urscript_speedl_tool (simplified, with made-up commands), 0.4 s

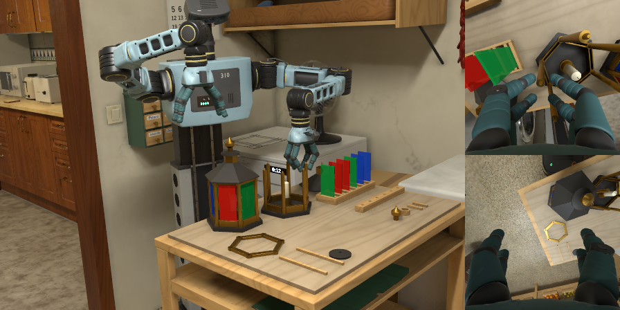R -103 243 1480, 0 100 0, 91 0 42, 112, tips 19 -66 131, 19 66 131, -19 66 131, -19 -66 131. L 202 470 1719, 0 100 0, -88 0 -47, 19, tips 19 17 131, 19 -18 131, -19 -17 131, -19 17 131. Base. Camera 616, -1 24 97, 100 6 0

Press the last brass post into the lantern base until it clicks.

right: speedl(in_tool([0.000, 0.000, 0.000, 0.00, 0.00, 0.00]), a=5)
right: rq_move(0)
right: set_thumb([0.000, 0.000, 0.000])
right: set_index([0.000, 0.000, 0.000])
right: set_middle([0.000, 0.000, 0.000])
right: set_ring([0.000, 0.000, 0.000])
left: speedl(in_tool([0.013, -0.003, 0.065, 0.00, 0.00, 0.00]), a=5)
left: rq_move(212)
left: set_thumb([0.000, 0.000, 0.000])
left: set_index([0.000, 0.000, 0.000])
left: set_middle([0.000, 0.000, 0.000])
left: set_ring([0.000, 0.000, 0.000])
set_base([0.000, 0.000, 0.000])
